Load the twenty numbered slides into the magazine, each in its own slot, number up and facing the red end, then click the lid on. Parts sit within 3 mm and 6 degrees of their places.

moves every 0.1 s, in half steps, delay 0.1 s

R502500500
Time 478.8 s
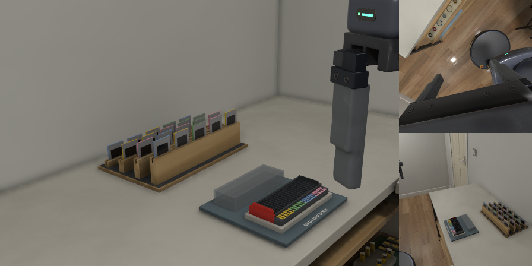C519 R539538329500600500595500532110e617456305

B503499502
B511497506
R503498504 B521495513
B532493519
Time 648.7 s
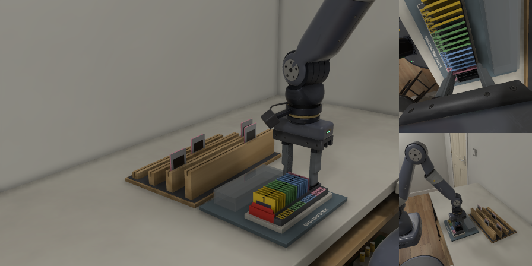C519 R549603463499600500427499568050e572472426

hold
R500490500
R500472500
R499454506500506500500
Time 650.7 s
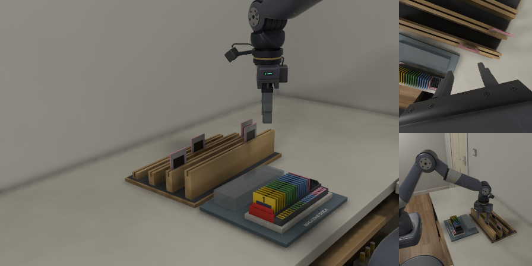C519 R537582505500600500514500599056e570482439

R486500555502538500500
R486502555500538500500
R484504556500536500500
R485506553502534500500
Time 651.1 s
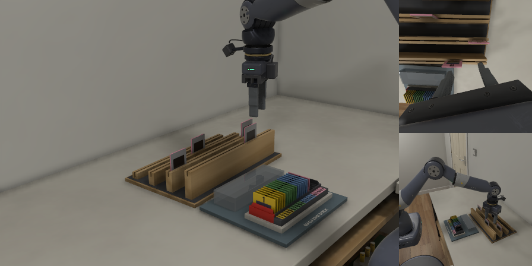C519 R533582516500600500538500592056e567492447

R488506547502530500500
R492508534500524500500
R494510523500518502500
R496508513502510502500
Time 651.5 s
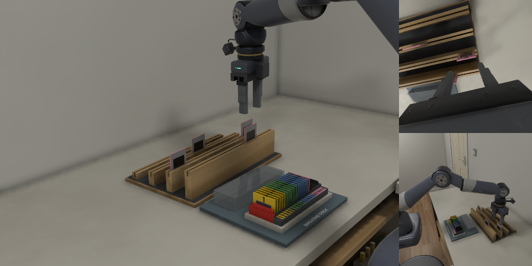C519 R530584528500600500561500579056e565503454

R499502504
R500500500500500500500
hold
hold
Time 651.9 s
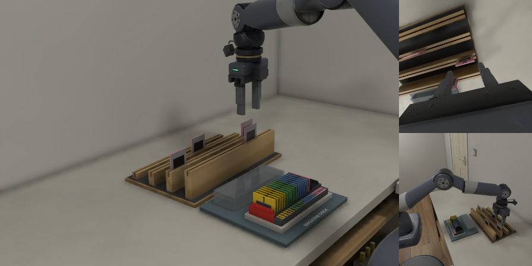C519 R529585530500600500565500576056e564505455

R502514498
R502532498
R502542498
R500538500
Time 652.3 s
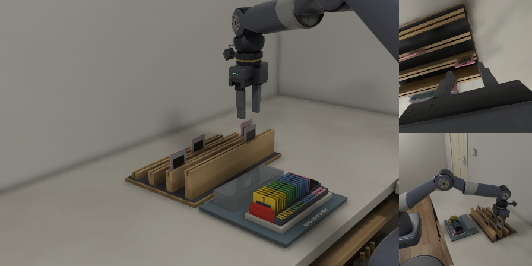C519 R529588530500600500565500576056e564507456

R500526500
R502514498
hold
hold
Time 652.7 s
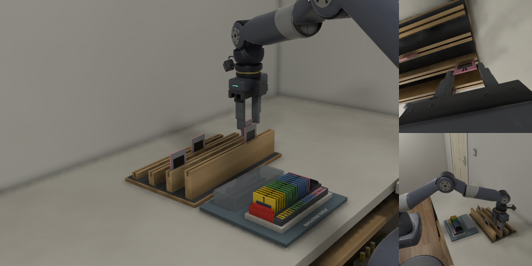C519 R529595530500600500565500576056e564509457

hold
R500498500500500500488
hold
hold
hold
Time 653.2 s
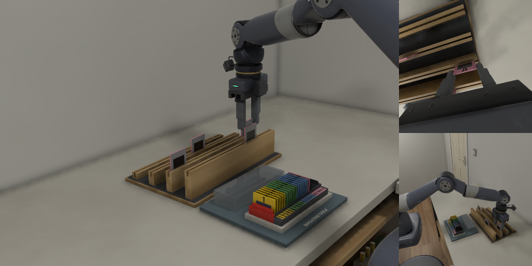C519 R529595530500600500565500576051e564509457

R502496498
R502492498
R502480498
R502464498
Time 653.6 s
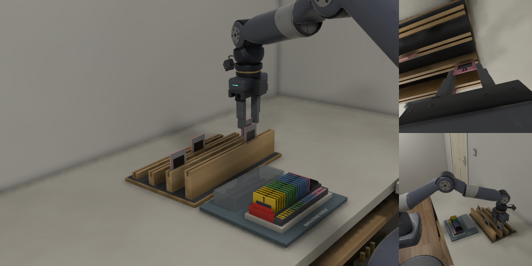C519 R529594530500600500565500576049e564509457

R505444493500496500500
R507428482500488500500
R512426465500478500500
R516438450500470500500
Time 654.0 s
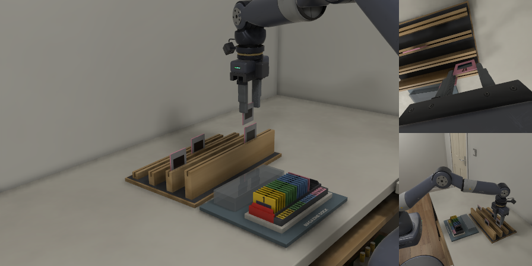C519 R530582527500600500560500580049e565502454

R520454444500464500500
R520470442500462500500
R520482442500462500500
R520488442498462498500
